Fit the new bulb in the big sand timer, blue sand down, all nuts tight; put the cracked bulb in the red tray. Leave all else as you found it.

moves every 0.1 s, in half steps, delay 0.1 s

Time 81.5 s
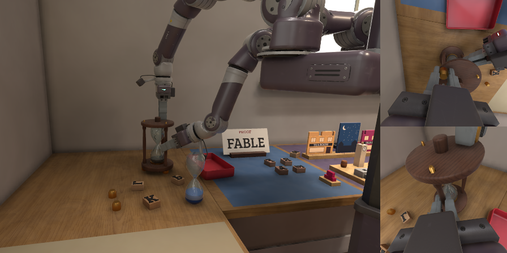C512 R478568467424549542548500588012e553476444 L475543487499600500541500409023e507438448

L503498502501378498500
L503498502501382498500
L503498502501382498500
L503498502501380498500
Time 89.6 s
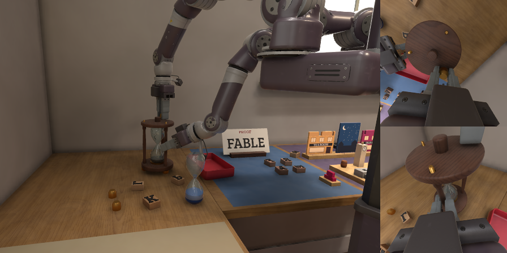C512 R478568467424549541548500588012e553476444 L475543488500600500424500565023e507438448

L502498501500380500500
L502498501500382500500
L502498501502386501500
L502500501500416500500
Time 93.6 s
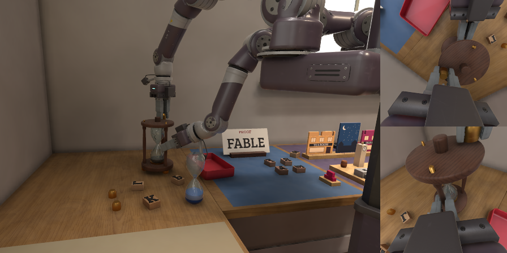C512 R478568467424549542548500588012e553476444 L475543488500600500434500425023e507438448

hold
hold
L502498501501450498500
L502498501501400498500
L502498501501380498500
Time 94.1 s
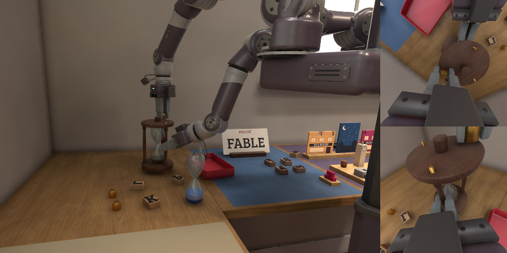C512 R478568467424550542548500588012e553476444 L475543488500600500455500411023e507438448

L502498501501380498500
L503498502501380498500
L503498502501382498500
L503498502503380500500
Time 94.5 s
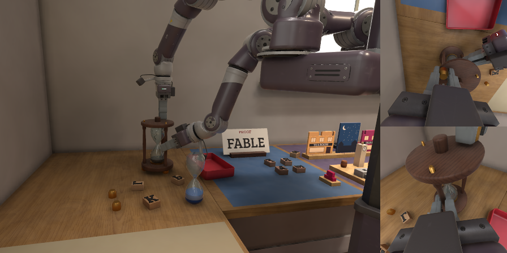C512 R478568467424550542548500588012e553476444 L475543487500600500541500409023e507438448

L503498502503380500500
L503498502503380500500
L503498502503380500500
L502498501503380500500
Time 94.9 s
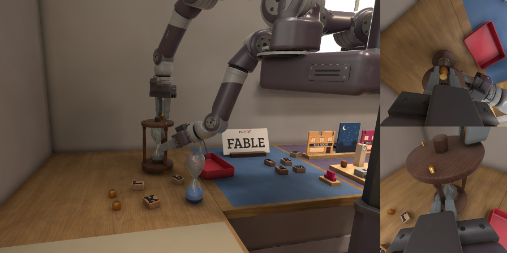C512 R478568467424549542548500588012e553476444 L475542487500600500597500475023e507438448

L500500503503380500500
L500500503503380500500
L502498504503380500500
L500498503503380500500
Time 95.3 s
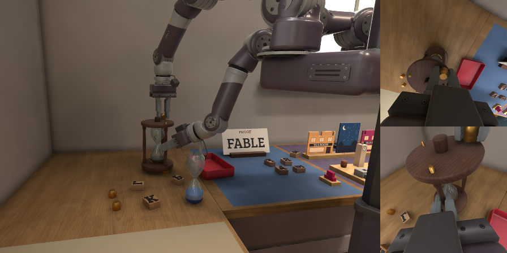C512 R478568467424549542548500588012e553476444 L475542487500600500580500560023e507438448

L500498503503380500500
L500498503502380501500
L502500501502380501500
L502500501503380500500
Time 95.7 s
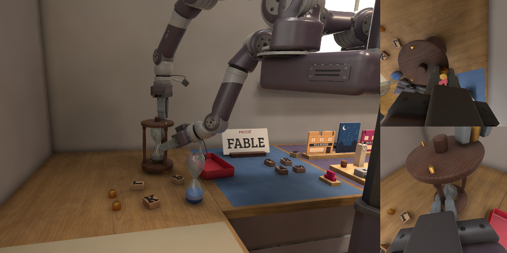C512 R478568467424549542548500588012e553476444 L475542488500600500503500600023e507438448

L502498501501380498500
L502500501500380500500
L502500501500378500500
L502498501502378501500
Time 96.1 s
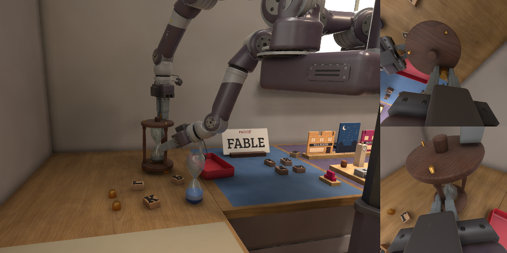C512 R478568467424549542548500588012e553476444 L475542488500600500424500566023e507438448

L502498501500380500500
L503498500500380500500
L503498500500384500500
L503498500500416500500
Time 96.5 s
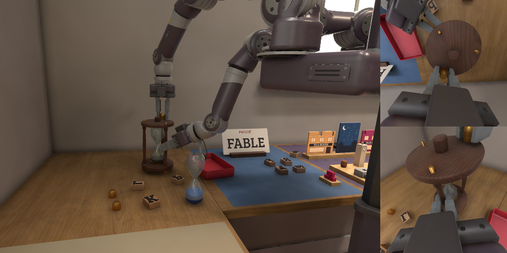C512 R478568467424549541548500588012e553476444 L475542488500600500402500481023e507438448

L503498500500450500512
L503498500502478501500
L503498500500494500500
L503498500500500500500
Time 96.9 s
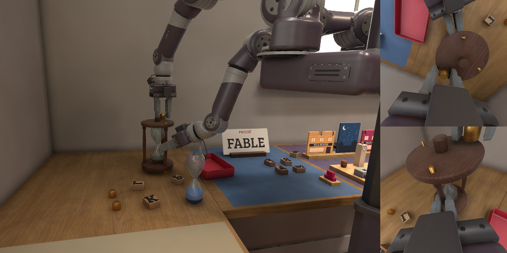C512 R478568467424549541548500588012e553476444 L475542488500600501413500450035e507438448

L502500501500508500500
L503498500500550500500
L503498500500594500500
L503498500500614503500
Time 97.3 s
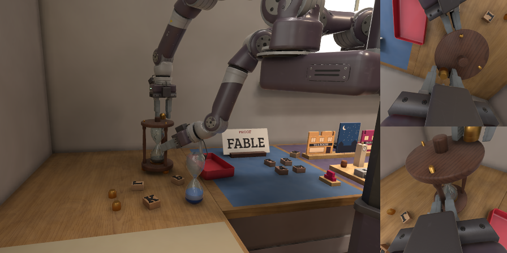C512 R478568467424549541548500588012e553476444 L475542488500600500404500474035e507438448

L501498498500620503500
L503498500500620500500
L503498500500620500500
L503498500500620500500
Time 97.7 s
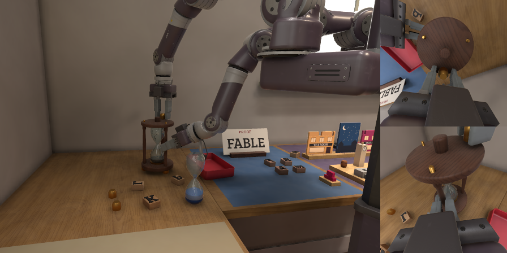C512 R478568467424549541548500588012e553476444 L475542488500600500419500558035e507438448

L503498500499620502500
L503498500499620502500
L503498500500620500500
L501498498500620500500
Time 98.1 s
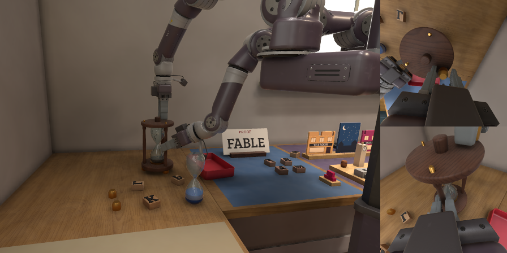C512 R478568467424549541548500588012e553476444 L475542488500600500494500600035e507438448

L501498498502620501500
L503498500500620503500
L503498500499620502500
L502498501499618502500
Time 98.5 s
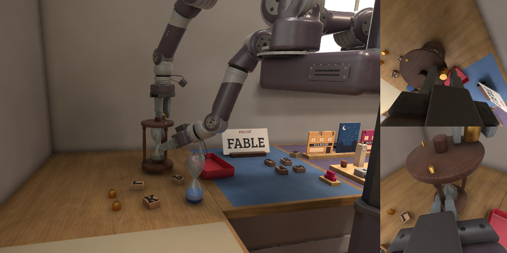C512 R478568467424549541548500588012e553476444 L475542488500600501575500567035e507438447

L502498501500620500500
L503498500500620500500
L503498500499620502500
L503498500500620503500
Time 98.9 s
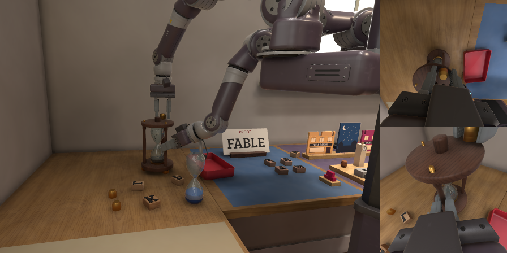C512 R478568467424549541548500588012e553476444 L475542488500600500599500484035e507438448

L503498500500620503500
L501498498500620500500
L503498500500622500500
L503498500500622503500
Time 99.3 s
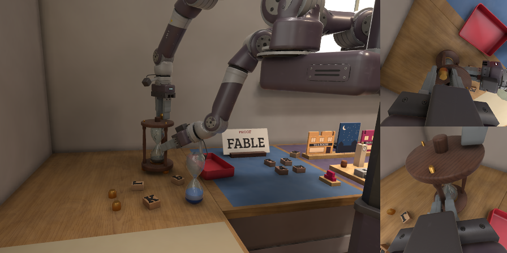C512 R478568467424549541548500588012e553476444 L475542488500600500549500413035e507438447

L503498500500620503500
L503498500499618502500
L502498501500614500500
L502498501500586500500
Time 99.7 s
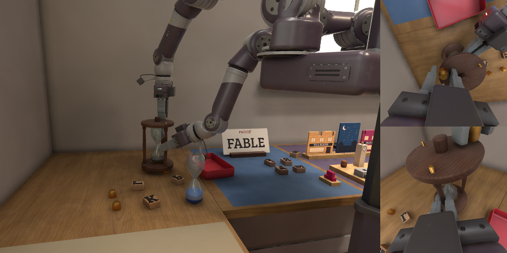C512 R478568467424549541548500588012e553476444 L475542488500600500463500407035e507438448

L501498498500550500465
L503498500500524500500
L503498500
hold
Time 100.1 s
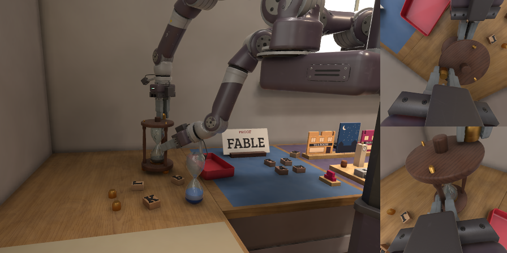C512 R478568467424549542548500588012e553476444 L475542488500600500434500425023e507438448

Le498492503
hold
hold
hold
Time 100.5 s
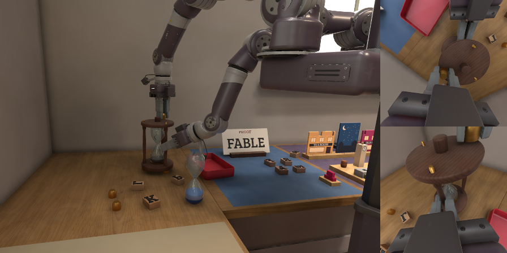C512 R478568467424549542548500588012e553476444 L475542488500600500434500425023e507438448

L503498500502450501500
L503498500502400501500
L503498500500382500500
L503498500500382497500
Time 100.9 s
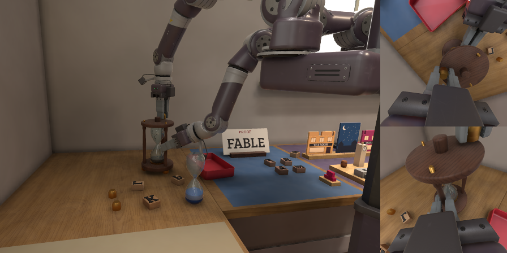C512 R478568467424549542548500588012e553476444 L475542488499600501475501403023e507437448

L503498500501380498500
L504498501500382500500
L504498501500380500500
L502498501501380498500
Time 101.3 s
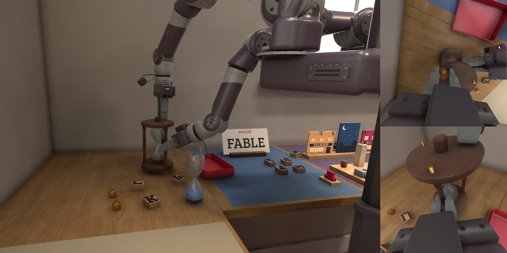C512 R478568467424549542548500588012e553476444 L475542488499600500560501420023e507437448

L502498501501380498500
L503498502501380498500
L503498502501380498500
L503498502501380498500
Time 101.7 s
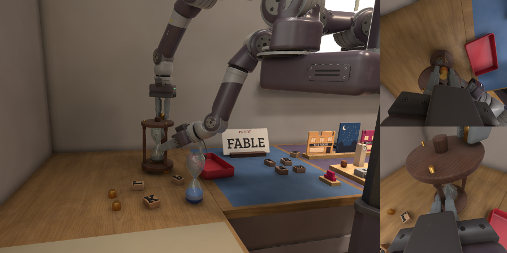C512 R478568467424549542548500588012e553476444 L475542487500600500600500497023e507437448

L502498501500382500500
L502498501500382500500
L502498501503380500500
L502498501503378500500
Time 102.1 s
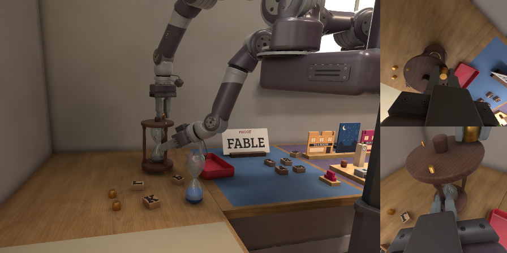C512 R478568467424549542548500588012e553476444 L475542487500600500565500576023e507437448

L502498501501378498500
L502498501500380500500
L502498501500382500500
L502498501500380500500
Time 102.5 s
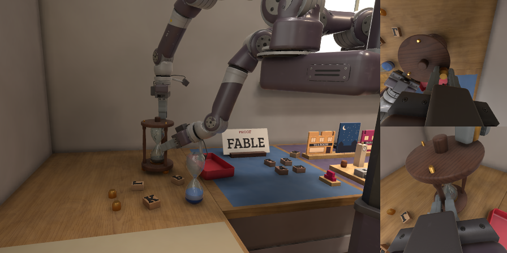C512 R478568467424549542548500588012e553476444 L475542488500600500481500598023e507437448

L502498501500380500500
L502498501502380501500
L503498500502380501500
L501496498501380498500
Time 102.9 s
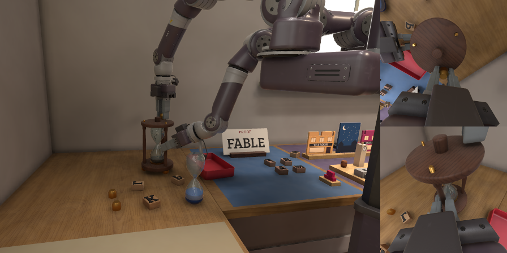C512 R478568467424549542548500588012e553476444 L475542488500600500411500546023e507437448

L501496498501380498500
L503498500500386500500
L503498500500416500500
L503498500500448500500
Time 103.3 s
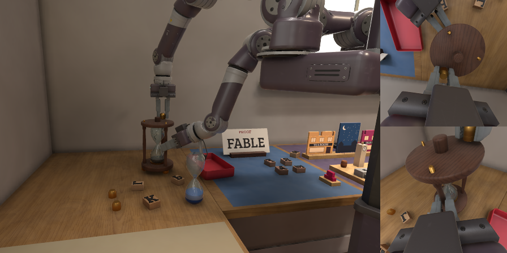C512 R478568467424549542548500588012e553476444 L475542488500600501407500464023e507437448

L503494500500476500500
L503490500
hold
hold
